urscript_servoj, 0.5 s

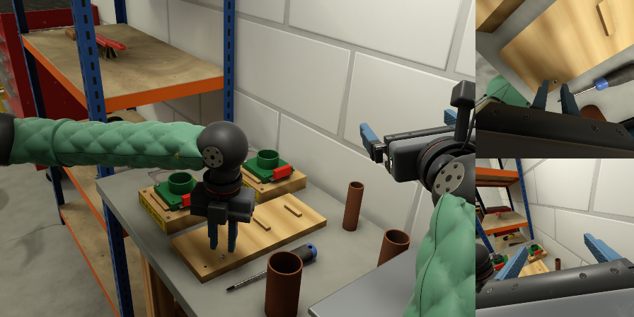R joints 28 30 -11 107 77 -46 140, 874 -222 347, 68 73 -7, 73 -65 19, 110. L joints 52 26 -65 101 -123 100 99, 729 21 57, 0 0 -100, 58 -82 0, 24. Torso joints 707. Base. Camera 306 -479 599, 59 65 -48, 74 -67 2
servoj([0.4904, 0.5262, -0.1881, 1.8714, 1.3359, -0.8087, 2.4385]) # right
rq_move(0) # right
servoj([0.9064, 0.4595, -1.1391, 1.7561, -2.1441, 1.7455, 1.7289]) # left
rq_move(199) # left
set_torso([0.707])
set_base([0.000, 0.000, 0.0000])

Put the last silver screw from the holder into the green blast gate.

servoj([0.4904, 0.5260, -0.1881, 1.8706, 1.3364, -0.8086, 2.4378]) # right
servoj([0.8947, 0.4540, -1.1244, 1.7534, -2.1558, 1.7584, 1.8322]) # left
set_base([0.000, 0.000, -0.0003])
